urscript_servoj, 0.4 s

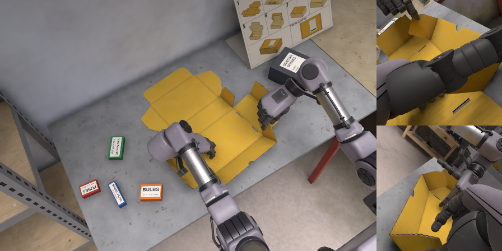R joints 16 1 98 52 -104 -73, 479 -131 89, 5 20 -98, 1 98 20, 12, tips 15 27 124, 22 66 126, 5 43 74, -11 40 66, -27 37 60. L joints 26 -7 73 31 -97 -81, 518 110 17, -2 0 -100, -2 100 0, 58, tips 123 -11 37, 24 -83 126, 5 -85 125, -14 -81 122, -37 -92 108. Torso joints 519. Base. Camera 115 309 1028, 46 -20 -86, -52 -85 -8
servoj([0.2877, 0.0252, 1.7159, 0.9029, -1.8086, -1.2658]) # right
rq_move(222) # right
set_thumb([0.015, 0.027, 0.124]) # right
set_index([0.022, 0.066, 0.126]) # right
set_middle([0.005, 0.043, 0.074]) # right
set_ring([-0.011, 0.040, 0.066]) # right
set_little([-0.027, 0.037, 0.060]) # right
servoj([0.4516, -0.1237, 1.2807, 0.5382, -1.6921, -1.4147]) # left
rq_move(102) # left
set_thumb([0.123, -0.011, 0.037]) # left
set_index([0.024, -0.083, 0.126]) # left
set_middle([0.005, -0.085, 0.125]) # left
set_ring([-0.014, -0.081, 0.122]) # left
set_little([-0.037, -0.092, 0.108]) # left
set_torso([0.519])
set_base([0.000, 0.000, 0.0000])

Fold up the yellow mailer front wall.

servoj([0.2760, 0.0111, 1.7100, 0.8727, -1.8027, -1.2854]) # right
set_middle([0.005, 0.044, 0.074]) # right
set_ring([-0.012, 0.041, 0.065]) # right
servoj([0.4385, -0.1316, 1.2484, 0.4761, -1.6764, -1.4174]) # left
rq_move(104) # left
set_thumb([0.124, -0.012, 0.038]) # left
set_index([0.025, -0.089, 0.125]) # left
set_middle([0.005, -0.077, 0.128]) # left
set_little([-0.038, -0.092, 0.108]) # left
set_torso([0.518])
set_base([0.000, 0.000, -0.0001])
